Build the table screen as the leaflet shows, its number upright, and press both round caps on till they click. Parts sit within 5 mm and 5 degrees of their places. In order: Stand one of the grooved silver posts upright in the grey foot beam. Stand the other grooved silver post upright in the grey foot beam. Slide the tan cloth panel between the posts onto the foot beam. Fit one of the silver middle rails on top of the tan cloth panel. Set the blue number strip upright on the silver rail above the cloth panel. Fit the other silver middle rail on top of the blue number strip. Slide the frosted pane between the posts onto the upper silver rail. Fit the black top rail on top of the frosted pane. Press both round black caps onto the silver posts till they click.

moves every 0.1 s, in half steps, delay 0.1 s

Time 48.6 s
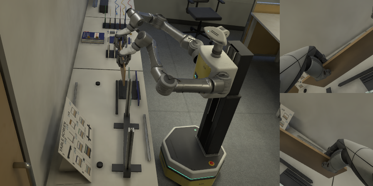C538 R491738690498599489401496484003t517541634i526561635m507561635r489546560e560716769 L501738632496600495599505515003t517460633i525441635m506441635r489454560e567717561

R549418435t501518493 L554418437t500482493e550416442
R551422436500498500500t501518493 L556422438501498498500t500482493e553426445
R553424435500498500500t501518493 L559424437501496498500t500482493e561428447
R556426434500496500500t501518493 L561426436t500482493e563436450
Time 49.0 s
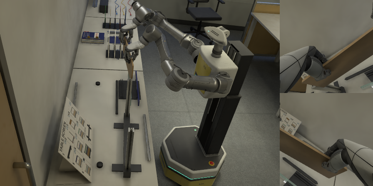C538 R502720677497599489402495482003t517541634i526561635m507561635r489546560e556707759 L512721618496600495598505517003t517460633i525441635m506441635r489454560e580700548

R558428434t501518493 L564426435t500482493e570436451
R560428434500498500500t501518493 L566428436500498500500t500482493e569446453
R563428433500498500500t501518493 L567428434t500482493e562462459
R564430435500498500500t501518493 L566430436499498497500t499482493e568462464
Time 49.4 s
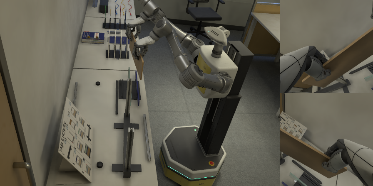C538 R514705663498599489402495481003t517541634i526561635m507561635r489546560e553696747 L526705604495600495598506519003t517460633i525441635m506441635r489454560e595689537

R561434436500498500500t501518493 L566432436499496497500t499482493e574458466
R563434437t501518493e515434441 L568430437t499482493e569468466
R566432436500498500500t501518493e530420446 L568430437500498500500t499482493e572470470
R566430436t501518493e536426444 L568430437t499482493e576472474
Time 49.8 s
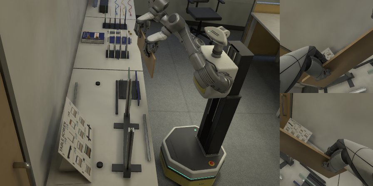C538 R527691649498599489402496479003t517541634i526561635m507561635r489546560e557681734 L540691590496600495598505521003t517460633i525441635m506441635r489454560e612681529

R563430437t501518493e537432440 L567430439t499482493e569476480
R559432437498498499500t501518493e539436437 L562430439500498500500t499482493e567476485
R552436443t501518493e534448439 L553434444t499483493e555480491
R543444452499498502500t501518493e533456445 L545442453498498499500t499483493e544482496
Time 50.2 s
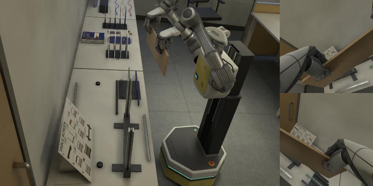C538 R540676635498599489402496478003t517541634i526561635m507561635r489546560e565667720 L553676576496600495598505522003t517460633i525441635m506441634r489454560e627676525

R528460469t501518493e528468465 L528460469t499482494e530486501
R516478485t501518493e519480483 L513478486t499482494e516490503
R505490498t501518493 L503490499t499482494e505494503
Rt501518493 Lt499482493
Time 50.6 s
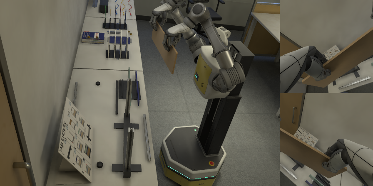C538 R545669628498599489403495478003t517541634i526561635m507561635r489546560e570662716 L559669570496600495597505522003t517460634i525441635m506441634r489454560e632673525

Rt501518493 Lt499482493
Rt501518493 Lt498482493
R504498502t501518493 Lt498482493
Rt501518493 Lt498482493
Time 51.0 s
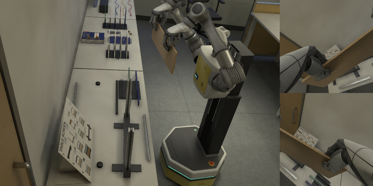C538 R545669628498599489403495478003t517541634i526561635m507561635r489546560e570662716 L558669570496600494597505522003t517460634i525441635m506441634r489454560e632673525

R502498505t501518493 Lt498482493
R503500508t501518493 Lt498482493
R503500508t501518493 Lt498482493
Rt501518493 Lt498482493
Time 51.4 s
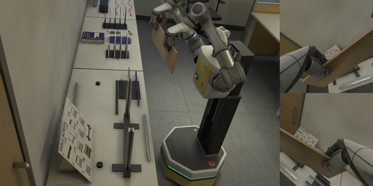C538 R545669628498599489403495477003t517541634i526561635m507561635r489546560e570662716 L558669570496600494597505522003t517460634i525441635m506441634r489454560e632673525

Rt501518493 Lt498483493
Rt501518493 Lt498483493
Rt501518493 Lt498482493 B502501499
Rt501518493 Lt498482494 B509504494
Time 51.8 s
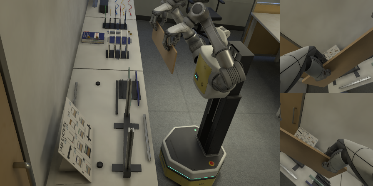C538 R545669629497599489403495478003t517541634i526561635m507561635r489546560e570662716 L558669570496600494597505522003t517460633i525441635m506441634r489454560e632673525

Rt501518493 Lt498482494 B520508486
Rt501518493 Lt497482494 B532513477
Rt501518493 Lt497482493 B542517471
Rt501518493 Lt497482493 B547519468
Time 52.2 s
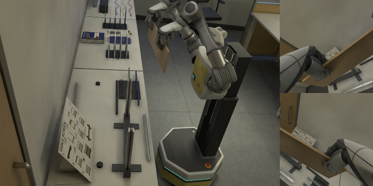C538 R533669629497599489401495484003t517541634i526561635m507561635r489546560e562662714 L542669570496600495599505516003t517460634i525441635m506441634r489454560e612673520

Rt501518493 Lt497482493 B548519467
Rt501518493 Lt497483493 B544517469
Rt501518493 Lt497483493 B537515474
Rt501518493 Lt497482493 B526511481
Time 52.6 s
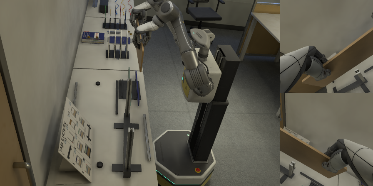C538 R512669630496599489400495493003t517541634i526561635m507561635r489546560e551662713 L516669570496600495600504507003t517460633i525441635m506441634r489454560e583673515

Rt501518493 Lt497482494 B513506490
Rt501518493 Lt497482494
Rt501518493 Lt497482493
Rt501518493 Lt497482493
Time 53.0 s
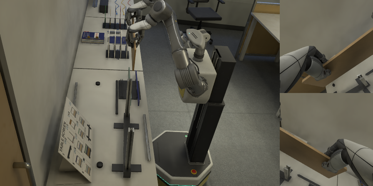C538 R510669630496599489400495494003t517541634i526561635m507561635r489546560e549662713 L513669571495600495600505505003t517460634i525441635m506441634r489454560e578673514

Rt501518493 Lt497482493
Rt501518493 Lt497483493
Rt501518493 Lt496483493
Rt501518493 Lt496483493
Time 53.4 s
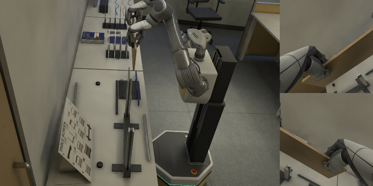C538 R509669630496599490400495495003t517541634i526561635m507561635r489546560e549662712 L512669571496600495600505505003t517460633i525441635m506441634r489454560e577673514

Rt501518493 Lt496482493
Rt501518493 Lt496482494
Rt501518493 Lt496482494
R499510487t501518493 L499510487t496482493
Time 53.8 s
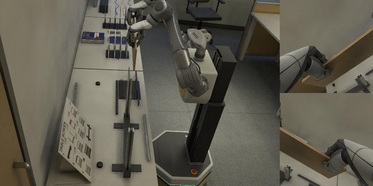C538 R510669630496599489400495495003t517541634i526561635m507561635r489546560e549662712 L513669571495600495600505505003t517460634i525441635m506441634r489454560e578673514

R498526462t501518493 L500526465t496482493
R497546437t501518493 L497546437t496482493
R495562420t501518493 L495562422t496482493
R493570415t501518493 L493570415t496483493
